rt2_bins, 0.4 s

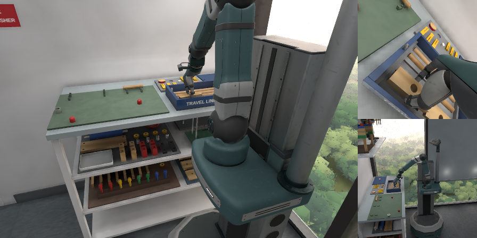R 18 -423 54, -7 20 -98, 0 -98 -20, 22, tips 16 21 125, 15 72 125, 6 44 63. Base. Camera 371 484 460, -27 -83 -49, -95 31 1

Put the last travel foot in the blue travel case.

0 128 128 123 128 128 128 238 128 128 128 128 128 128 128 128 128 128 128 128
